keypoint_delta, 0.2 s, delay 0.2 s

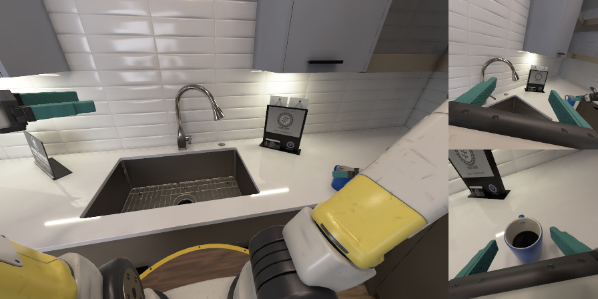R 522 422 561, 1 58 81, 100 0 -2, 110. L -347 90 408, 62 7 78, 78 6 -62, 110. Camera 1429, 0 48 88, 100 0 0

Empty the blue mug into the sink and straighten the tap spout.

R500539531541501500461501500 L500500500
